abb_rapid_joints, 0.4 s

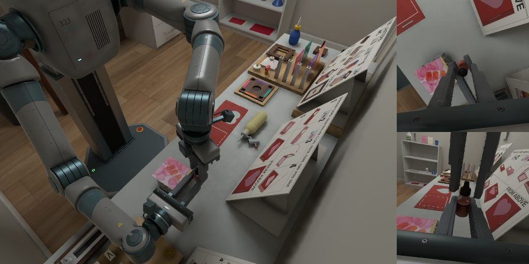R joints 38 16 -7 65 -77 92 -79, 687 -111 118, -1 100 -9, 100 1 0, 23. L joints 92 -6 -93 56 93 -89 -47, 688 -118 157, 0 0 -100, 95 -32 0, 33. Torso joints 680. Base. Camera 912 -397 778, -39 49 -78, 80 60 -2
T_ROB_R: MoveAbsJ [37.7,16.0,-7.2,64.7,-77.3,92.0,-79.2], vmax, fine, tool0;
T_ROB_R: g_MoveTo 23.3;
T_ROB_L: MoveAbsJ [91.6,-5.9,-92.6,55.8,92.6,-88.5,-47.0], vmax, fine, tool0;
T_ROB_L: g_MoveTo 33.1;
Set_torso [679.9];
Set_base [0.0,0.0,0.0];

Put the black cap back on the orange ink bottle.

T_ROB_R: MoveAbsJ [37.7,16.0,-7.1,64.6,-77.4,92.0,-79.3], vmax, fine, tool0;
T_ROB_R: g_MoveTo 18.0;
T_ROB_L: MoveAbsJ [91.7,-5.9,-92.9,55.9,93.0,-88.4,9.7], vmax, fine, tool0;
Set_base [0.1,0.0,0.0];
